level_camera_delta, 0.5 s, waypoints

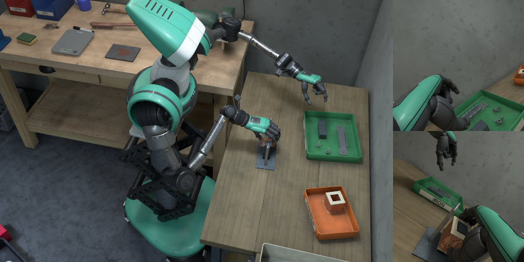R 280 1327 1225, 40 92 -3, 90 -40 -20, 56, tips 15 12 124, 21 83 125, 4 84 125, -12 86 122, -28 81 109. L 488 1221 1327, 33 79 -52, -75 55 37, 36, tips 15 -12 124, 15 -82 125, 6 -43 74, -10 -40 66, -22 -39 60. Base. Camera 2247, -1 73 69, 100 2 0

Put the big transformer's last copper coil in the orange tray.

R500458499500500499484t502532493i500481497m500491498r500494500l500500500 L500500500500500500499t500500500i500501500m500499500r500500500l500499500 B500500500
